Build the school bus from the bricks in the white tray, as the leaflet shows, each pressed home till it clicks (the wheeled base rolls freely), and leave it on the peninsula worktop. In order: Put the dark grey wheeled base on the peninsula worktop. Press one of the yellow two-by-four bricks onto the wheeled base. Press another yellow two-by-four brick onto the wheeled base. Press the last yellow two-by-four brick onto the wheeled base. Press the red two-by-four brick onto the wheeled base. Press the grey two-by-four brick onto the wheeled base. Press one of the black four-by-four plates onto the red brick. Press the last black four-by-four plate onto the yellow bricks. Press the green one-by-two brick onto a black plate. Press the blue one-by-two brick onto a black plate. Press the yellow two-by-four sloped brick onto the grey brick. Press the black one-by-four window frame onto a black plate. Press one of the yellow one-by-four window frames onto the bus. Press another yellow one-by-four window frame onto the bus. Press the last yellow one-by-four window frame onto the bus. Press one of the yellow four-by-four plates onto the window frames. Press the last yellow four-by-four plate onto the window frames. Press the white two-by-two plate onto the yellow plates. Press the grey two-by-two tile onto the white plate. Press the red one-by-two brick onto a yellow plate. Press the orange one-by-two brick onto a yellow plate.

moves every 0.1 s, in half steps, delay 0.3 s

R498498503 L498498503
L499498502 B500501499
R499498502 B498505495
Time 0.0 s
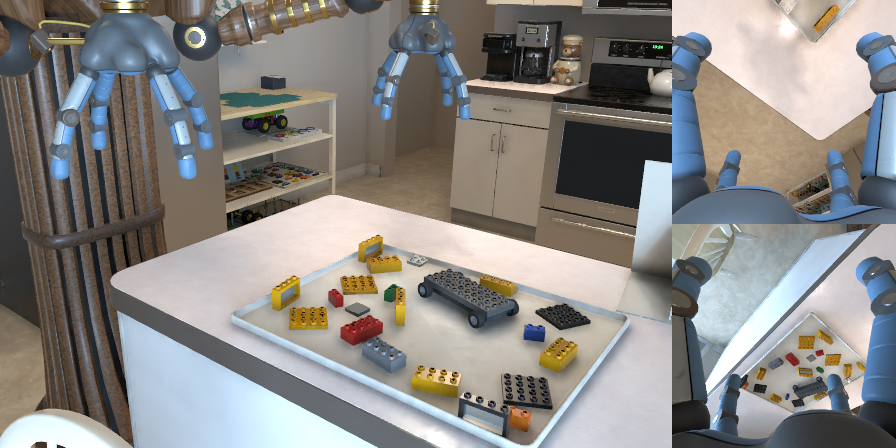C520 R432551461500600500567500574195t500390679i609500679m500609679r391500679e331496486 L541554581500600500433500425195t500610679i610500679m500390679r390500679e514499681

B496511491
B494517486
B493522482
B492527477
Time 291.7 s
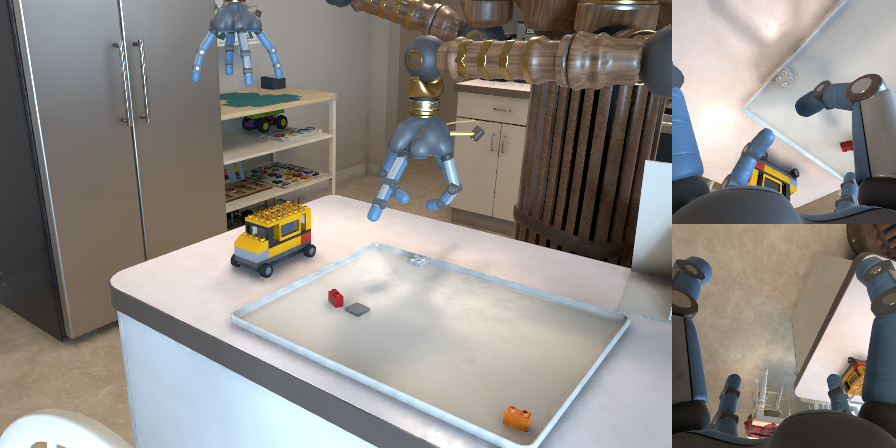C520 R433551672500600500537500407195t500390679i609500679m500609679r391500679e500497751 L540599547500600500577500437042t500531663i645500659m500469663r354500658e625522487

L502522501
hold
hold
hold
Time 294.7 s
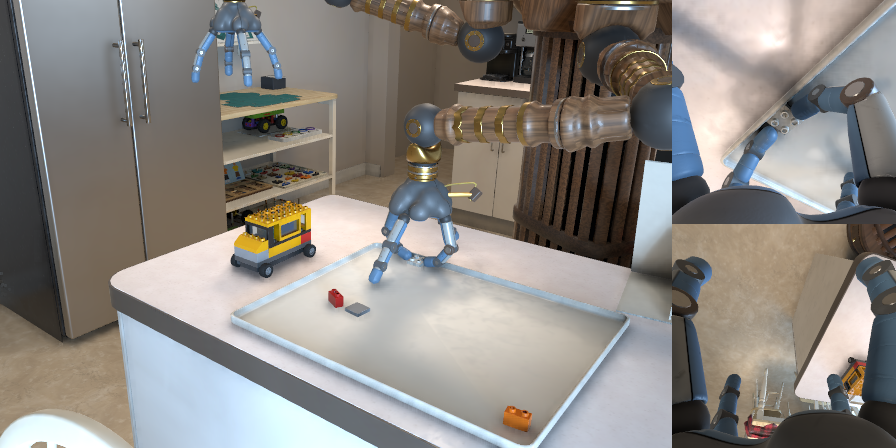C520 R433551672500600500537500407195t500390679i609500679m500609679r391500679e500497751 L541629548500600500577500436030t500524663i645500659m500475663r354500658e624540487

Lt500497498i496500503m500505496r507500506
Li494500505r508500506
Li496500503r508500506
Lr508500506
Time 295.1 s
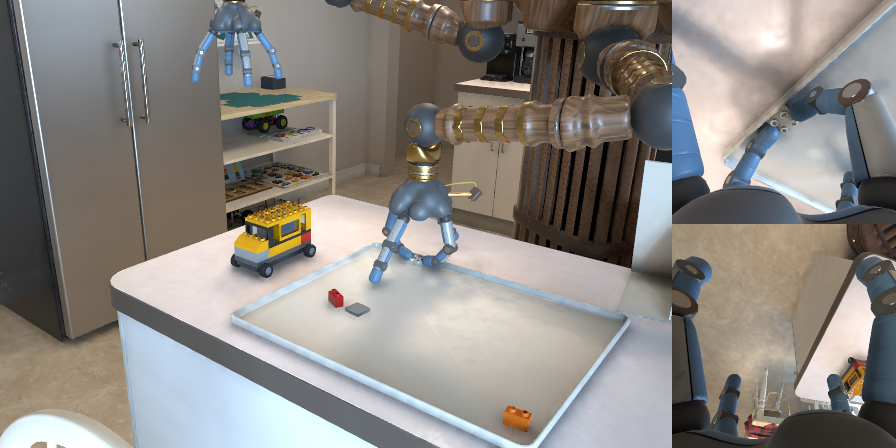C520 R433551672500600500537500407195t500390679i609500679m500609679r391500679e500497751 L541629548500600500577500436026t500522662i644500660m500477663r355500658e624540487

Li499500500m500505497r508500505
Lt500497498i499500500r508500505
Li499500500m500506497r508500505
L503498499i501500499r508500505
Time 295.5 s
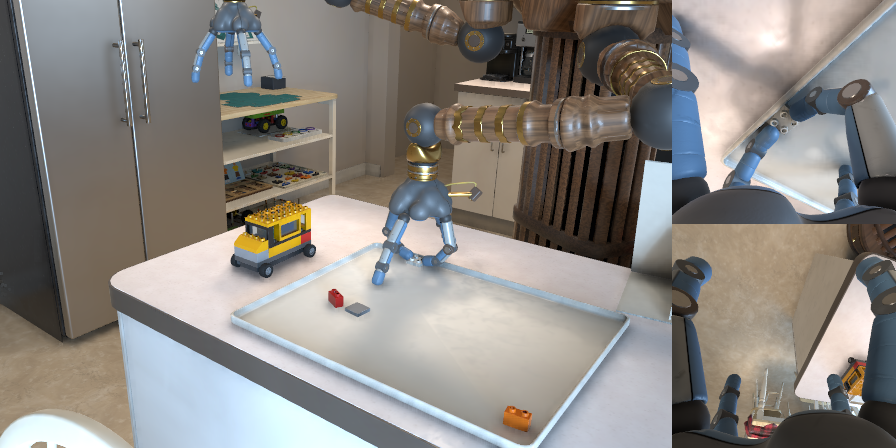C520 R433551672500600500537500407195t500390679i609500679m500609679r391500679e500497751 L541629548500600500577500436025t500522662i632500669m500477662r365500666e624540487

hold
L503498502i502500499r508500505
L503496502r508500505
L502496501r508500505
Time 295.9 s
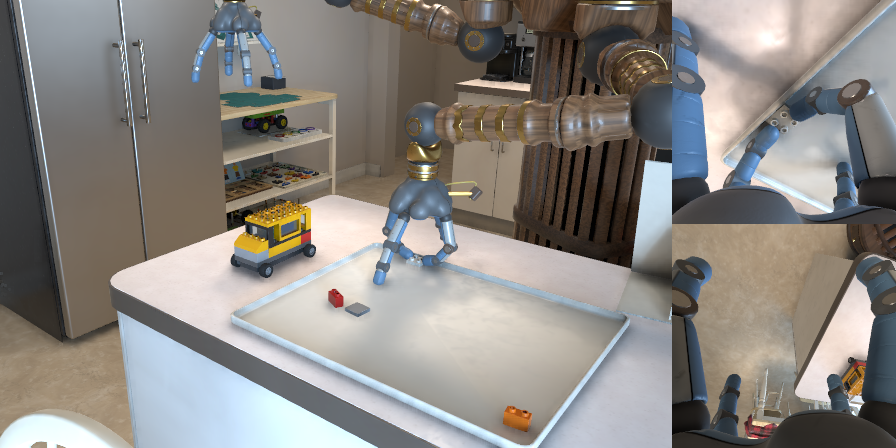C520 R433551672500600500537500407195t500390679i609500679m500609679r391500679e500497751 L541628547500600500577500436025t500522662i627500672m500478663r370500669e624540487

Lr509500505
hold
hold
L503492502r508500504
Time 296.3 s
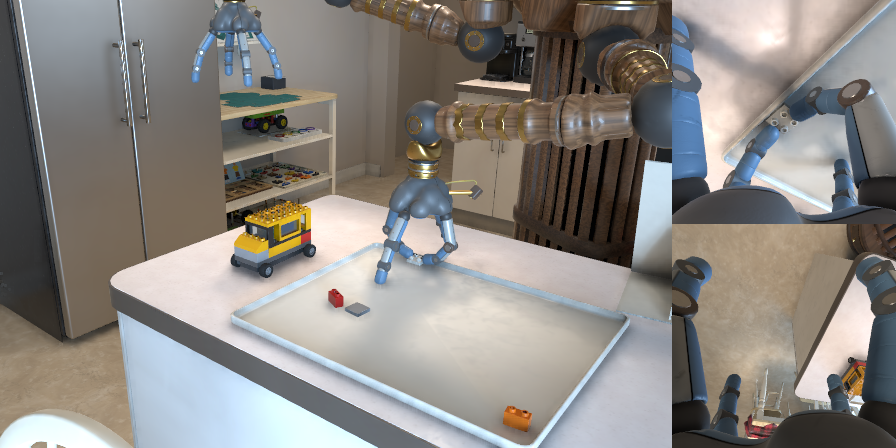C520 R433551672500600500537500407195t500390679i609500679m500609679r391500679e500497751 L540627547500600500577500436025t500522662i629500671m500478663r375500672e624539487

L503484502
L502482501e492488502
L502478501r503500501e492486502
L502464501e496480499
L502448501e496470499
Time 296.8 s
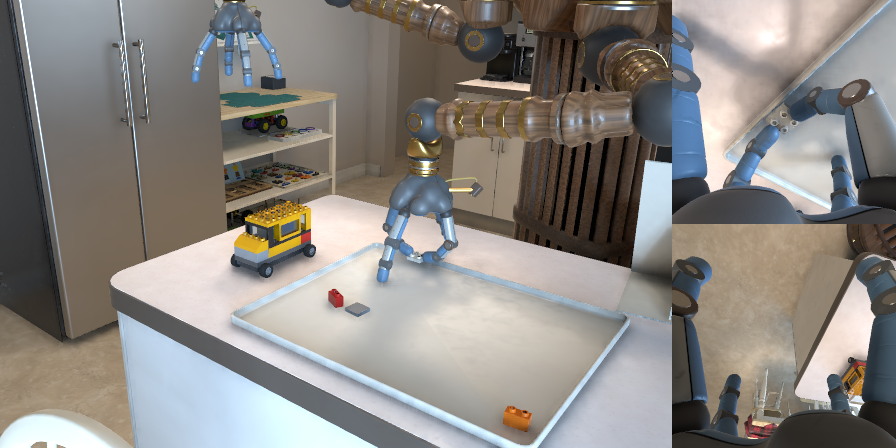C520 R433551672500600500537500407195t500390679i609500679m500609679r391500679e500497751 L541626548500600500577500436025t500522662i629500671m500478663r382500676e624539487

L502422501e496456499
Re495504492 L500404500e497448501
L492398502e488446504
L476406504e474452507
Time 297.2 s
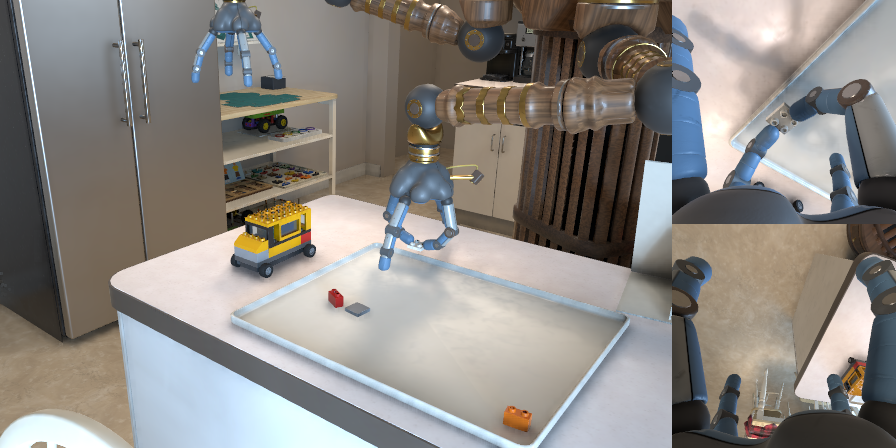C520 R433551672500600500537500407195t500390679i609500679m500609679r391500679e500497751 L541618548500600500577500436025t500522662i629500671m500478663r385500677e624533487

L443442506e444470513
L411480509
L396498509500498500500
L394502510
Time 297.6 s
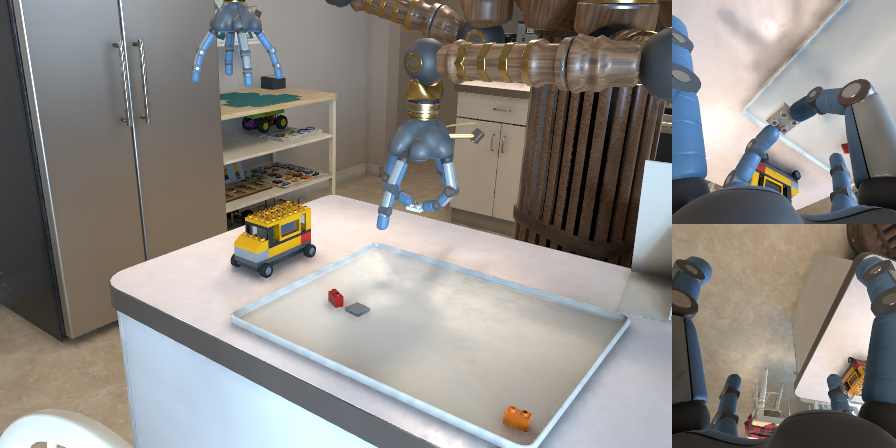C520 R433551672500600500537500407195t500390679i609500679m500609679r391500679e500496751 L538597548500600500577500436025t500522662i629500671m500478663r385500677e623521487

L396502509e408504535
L398502510501498503500e410504539
L398500510e412506543
L396502509e415508547
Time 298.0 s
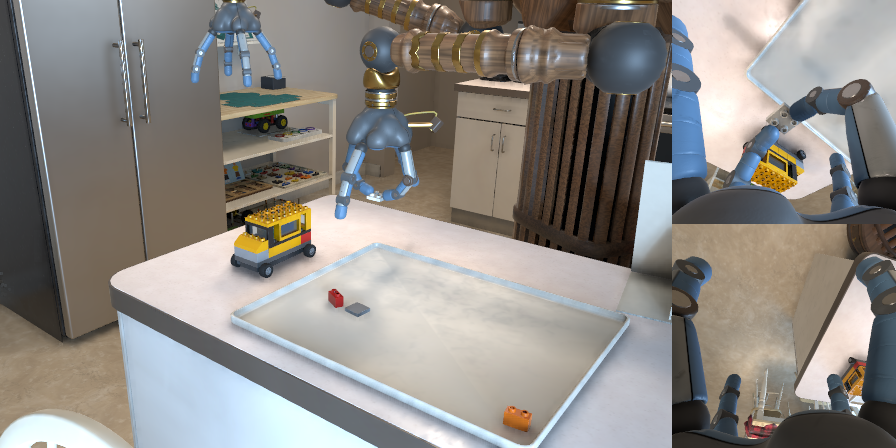C520 R433551672500600500537500407195t500390679i609500679m500609679r391500679e500497751 L519595549501600501577500437025t500522662i629500671m500478663r385500677e604521492

L396504509e413510553
L397504507e415512557
L407508507499498504500e424516555
L424514508e440516549
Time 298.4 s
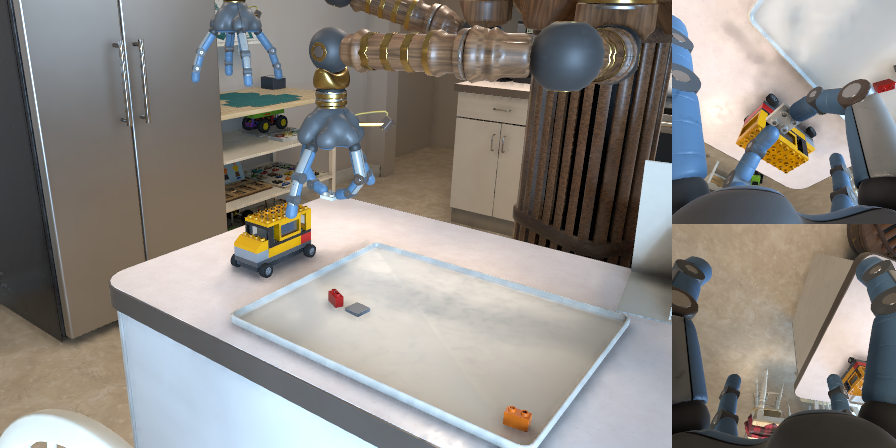C520 R433551672500600500537500407195t500390679i609500679m500609679r391500679e501497751 L496595552501600501578500437025t500522662i629500671m500478663r385500677e585522502

L452524504
L478528500
L495518497
hold
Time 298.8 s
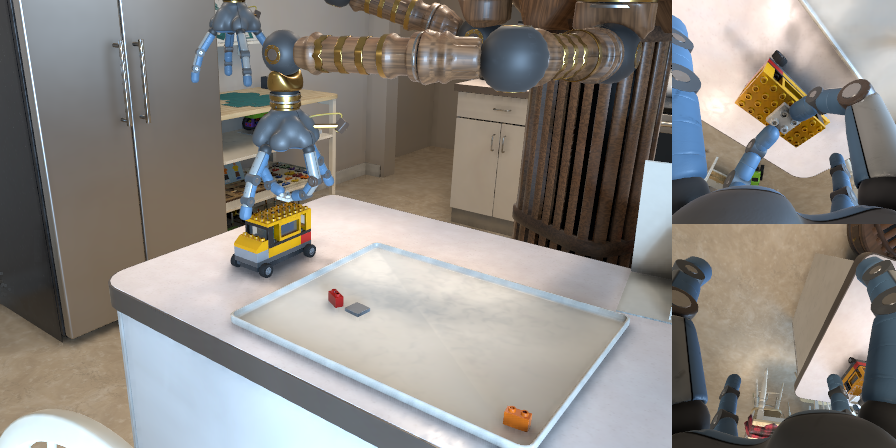C520 R433551672500600500537500407195t500390679i609500679m500609679r391500679e501496751 L474596554501600502578501438025t500522662i629500671m500478663r385500677e570524513

hold
L503500499
hold
hold
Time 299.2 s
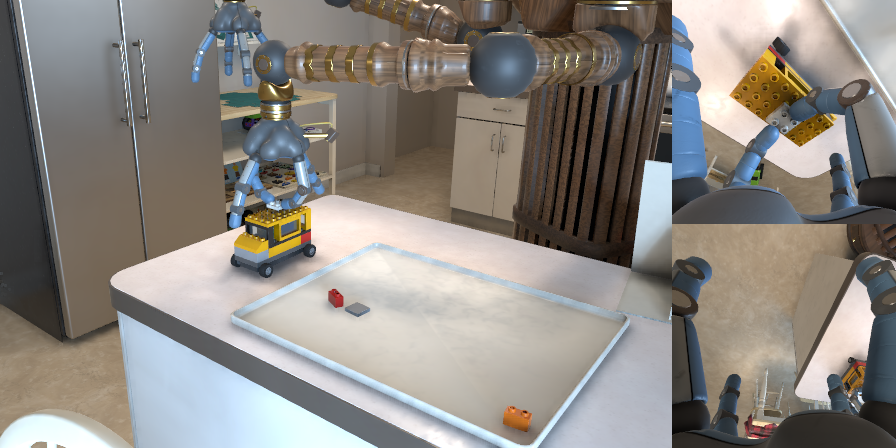C520 R433551672500600500537500407195t500390679i609500679m500609679r391500679e501497751 L469601554499600501578501438025t500522662i629500671m500478663r385500677e568526515

hold
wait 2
L506498499
L506496499
hold
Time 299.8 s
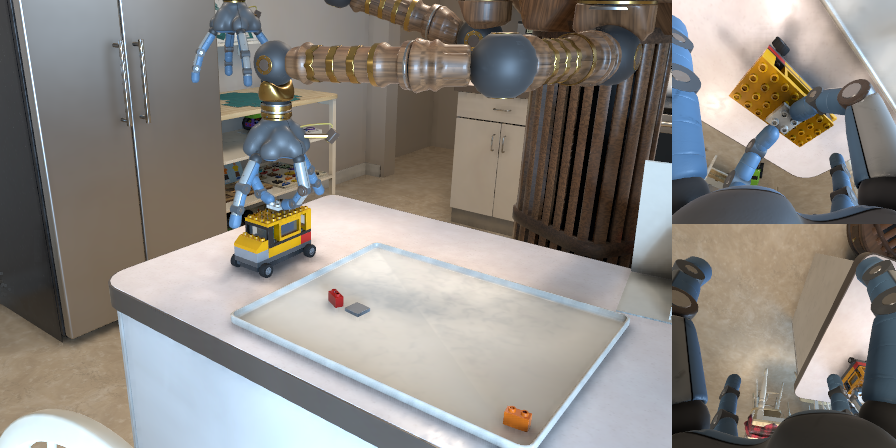C520 R433551672500600500537500407195t500390679i609500679m500609679r391500679e501497751 L469601554499600501578501438025t500522662i629500671m500478663r385500677e568526515

hold
hold
L503504499
L503508499
L503508499
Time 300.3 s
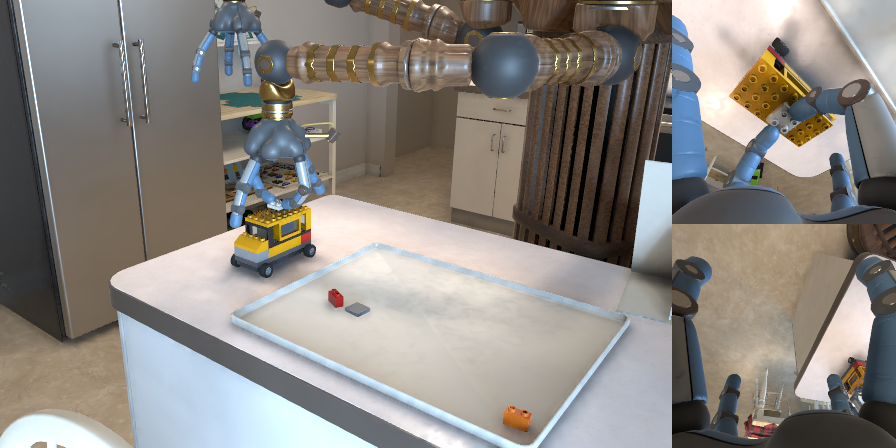C520 R433551672500600500537500407195t500390679i609500679m500609679r391500679e501497751 L470601554499600501578502438025t500522662i629500671m500478663r385500677e568526514

L503504499
hold
L503500499
hold
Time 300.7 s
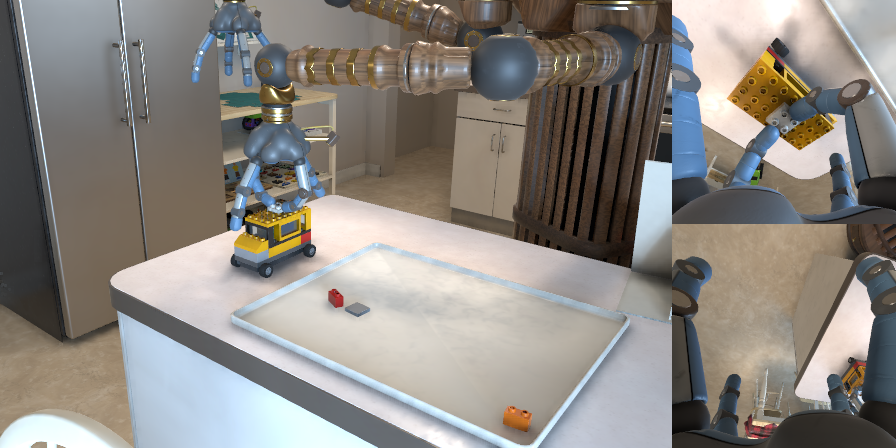C520 R433551672500600500537500407195t500390679i609500679m500609679r391500679e501497751 L469603554499600501578501438025t500522662i629500671m500478663r385500677e568527514

L503502499
hold
hold
hold
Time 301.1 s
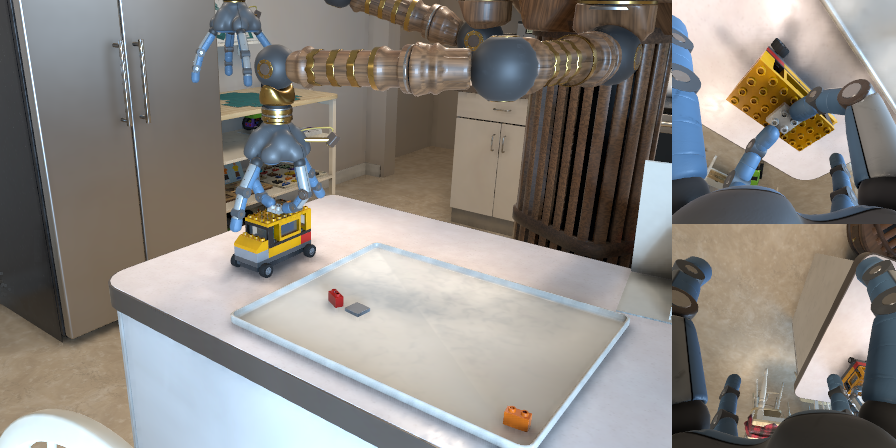C520 R433551672500600500537500407195t500390679i609500679m500609679r391500679e501497751 L469603554499600501578501438025t500522662i629500671m500478663r385500677e568527514

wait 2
L503504499t500492495i503500498m500512492r495500498
L503508499t500486490i504500497m500521484r493500497
L503504499t500481486i502500499m500527478r496500498
L503500499t500486490m500522484r501500500
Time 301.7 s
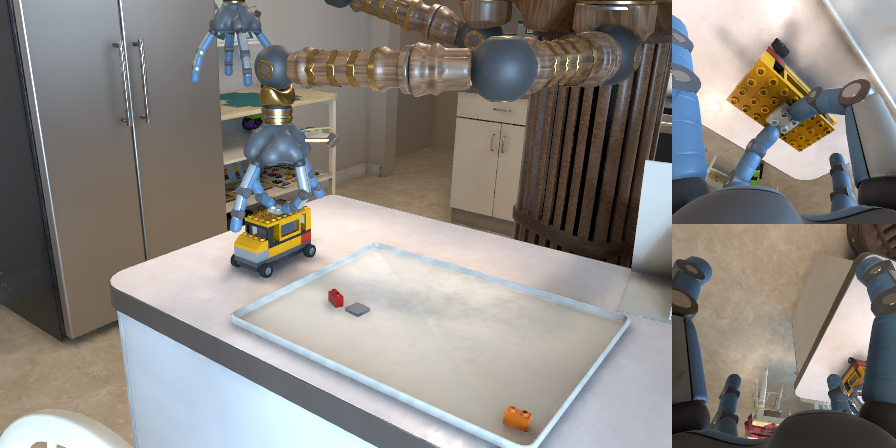C520 R433551672500600500537500407195t500390679i609500679m500609679r391500679e501497751 L469603554499600501578502438025t500522662i629500671m500478663r384500677e568528514

L503498499t500495497i501500500m500508495
L503498499t500501500i499500500m500499500
L503496499t500502500i499500501
L503492499t500503500m500497500
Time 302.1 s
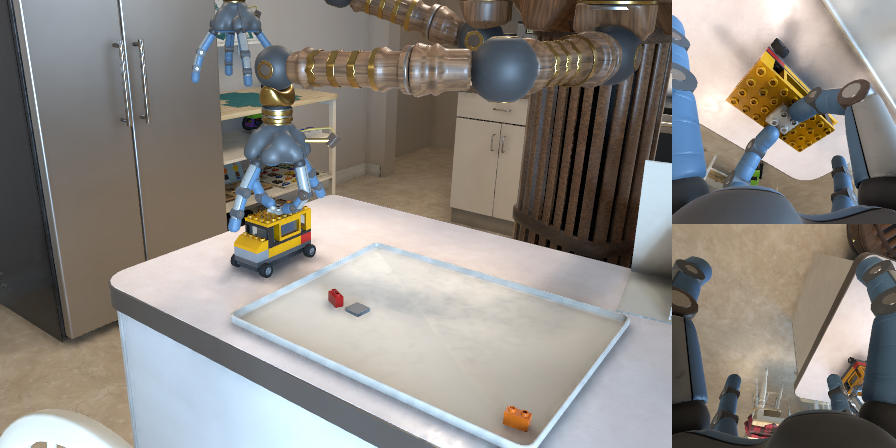C520 R433551672500600500537500407195t500390679i609500679m500609679r391500679e501497751 L470603554499600501578501438025t500522662i631500670m500478663r381500675e568528514

L503486499i507500495m500497500r494500497
L503484499t500497500i518500485m500503500r472500482
L503488499498498499500t500495500
L504492501497498498500m500505500
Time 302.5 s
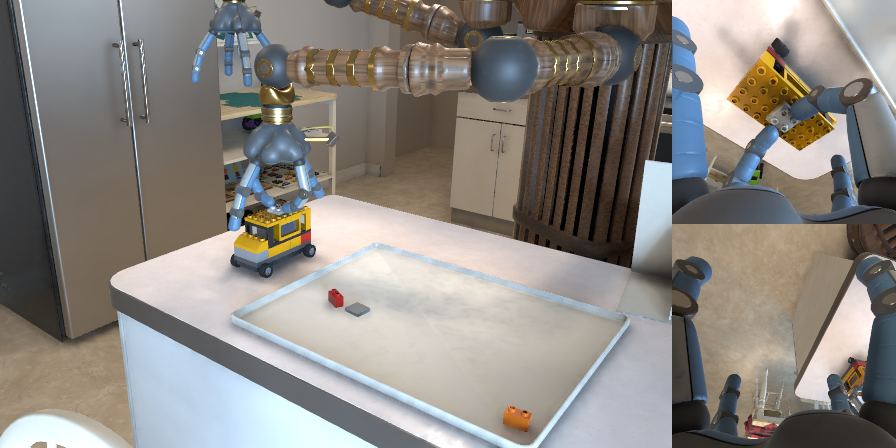C520 R433551672500600500537500407195t500390679i609500679m500609679r391500679e501497751 L469602554499600501578502438029t500525662i628500672m500476663r381500675e568528514

L504496501t500495500m500505500
Lt500499499m500503498r499500499
L504500498t500494496i503500497m500510493r503500502
L504504498t500499500i506500495m500502499r500500499
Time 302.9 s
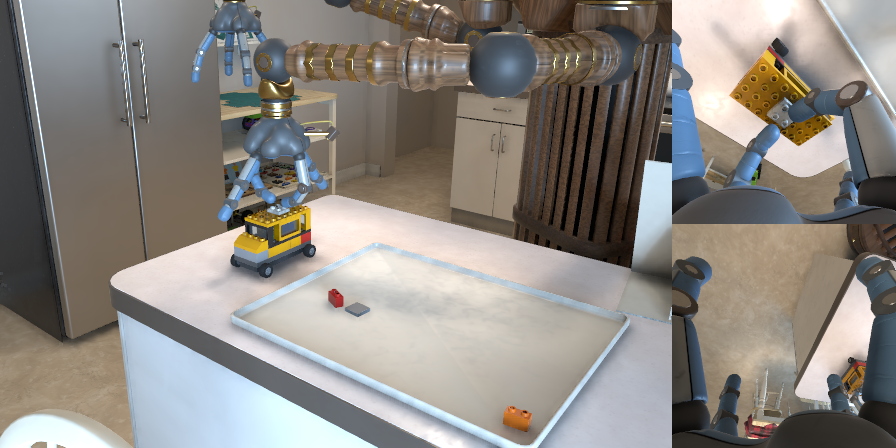C520 R433551672500600500537500407195t500390679i609500679m500609679r391500679e501497751 L470600554500600500579500438021t500520662i639500663m500480663r355500658e567526515

L503508499t500495498i504500497m500506497r503500503
L503510499t500493496i499500500m500510494r506500505e490504508
L503512499t500501501i503500497m500499502r499500499
L503512499t500504504m500493506r497500497
